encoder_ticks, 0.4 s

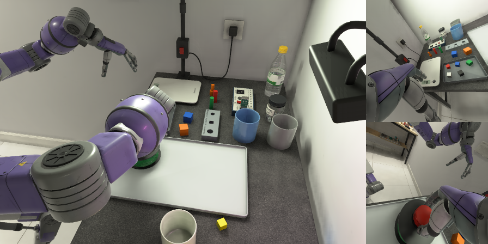R joints 139 30 -110 88 -45 56 119, 525 -14 77, 0 0 -100, -21 98 0, 49, tips 16 13 124, 23 77 125, 6 76 125, -10 43 56. L joints 84 61 -22 119 61 -95 36, 527 298 151, 0 0 -100, -100 0 0, 96, tips 15 12 123, 21 -106 124, 4 -106 125, -13 -107 122. Torso joints 257. Base. Camera 444 -609 649, 27 71 -65, 94 -35 0
3635,2389,799,3044,1531,2680,3401,49,16,13,124,23,77,125,6,76,125,-10,43,56,3003,2747,1797,3401,2738,967,2455,96,15,12,123,21,-106,124,4,-106,125,-13,-107,122,257,0,0,2048

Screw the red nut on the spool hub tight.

3637,2390,797,3047,1530,2677,3404,59,16,7,124,24,83,125,6,83,125,-10,42,57,3004,2747,1796,3401,2738,966,2455,96,15,12,123,21,-106,124,4,-106,125,-13,-107,122,257,0,0,2048
